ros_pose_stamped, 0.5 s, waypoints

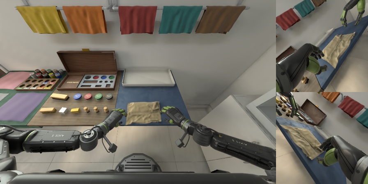R 369 -165 864, 40 25 -88, 75 46 47, 34, tips 15 23 124, 21 71 125, 4 71 125, -13 72 122, -27 73 109. L 350 94 864, 40 -24 -88, -75 47 -47, 33, tips 15 -23 124, 21 -71 125, 4 -71 125, -13 -72 122, -28 -73 109. Base. Head 0 49. Camera 99 0 1405, 66 0 -75, 0 -100 0
right_pose: {position: {x: 0.3686, y: -0.1654, z: 0.8638}, orientation: {x: 0.473, y: 0.847, z: 0.213, w: 0.117}}
right_gripper: {position: 0.0336}
right_thumb: {thumb_x: 0.0147, thumb_y: 0.0226, thumb_z: 0.1245}
right_index: {index_x: 0.0210, index_y: 0.0713, index_z: 0.1253}
right_middle: {middle_x: 0.0037, middle_y: 0.0712, middle_z: 0.1253}
right_ring: {ring_x: -0.0128, ring_y: 0.0715, ring_z: 0.1218}
right_little: {little_x: -0.0274, little_y: 0.0733, little_z: 0.1092}
left_pose: {position: {x: 0.3504, y: 0.0943, z: 0.8636}, orientation: {x: -0.473, y: 0.848, z: -0.208, w: 0.120}}
left_gripper: {position: 0.0335}
left_thumb: {thumb_x: 0.0147, thumb_y: -0.0227, thumb_z: 0.1243}
left_index: {index_x: 0.0209, index_y: -0.0711, index_z: 0.1255}
left_middle: {middle_x: 0.0038, middle_y: -0.0712, middle_z: 0.1251}
left_ring: {ring_x: -0.0127, ring_y: -0.0717, ring_z: 0.1215}
left_little: {little_x: -0.0279, little_y: -0.0732, little_z: 0.1090}
base: {forward: 0.0000, left: 0.0000, turn_left: 0.000}
head: {pan: 0.002, tilt: 0.850}

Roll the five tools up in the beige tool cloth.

right_pose: {position: {x: 0.3687, y: -0.1539, z: 0.8549}, orientation: {x: 0.551, y: 0.822, z: 0.125, w: 0.073}}
right_gripper: {position: 0.0258}
right_thumb: {thumb_x: 0.0152, thumb_y: 0.0262, thumb_z: 0.1240}
right_index: {index_x: 0.0210, index_y: 0.0673, index_z: 0.1253}
right_middle: {middle_x: 0.0037, middle_y: 0.0673, middle_z: 0.1253}
right_ring: {ring_x: -0.0128, ring_y: 0.0677, ring_z: 0.1218}
right_little: {little_x: -0.0274, little_y: 0.0694, little_z: 0.1092}
left_pose: {position: {x: 0.3418, y: 0.0780, z: 0.8439}, orientation: {x: -0.542, y: 0.802, z: -0.205, w: 0.144}}
left_gripper: {position: 0.0337}
left_thumb: {thumb_x: 0.0148, thumb_y: -0.0224, thumb_z: 0.1243}
left_index: {index_x: 0.0208, index_y: -0.0712, index_z: 0.1248}
left_middle: {middle_x: 0.0038, middle_y: -0.0713, middle_z: 0.1250}
left_little: {little_x: -0.0279, little_y: -0.0734, little_z: 0.1090}
